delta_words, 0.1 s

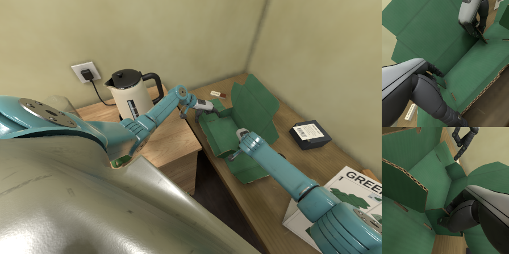R 254 618 361, 39 92 5, -13 0 99, 0, tips 16 42 123, 16 53 125, 7 45 63. L 89 603 511, 21 98 4, -96 22 -17, 74, tips 16 14 122, 15 -105 123, 6 -43 74. Base. Head 38 53. Camera 665, 0 80 60, 100 0 0

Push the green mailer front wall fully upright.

R right 2 down 14 near 4 tipnear 1t504527486i506474486m500499501 L right 19 up 12 away 8 ccw 1 tipright 1 close 2t499497501i500499501m500500500 B500500500 E500500
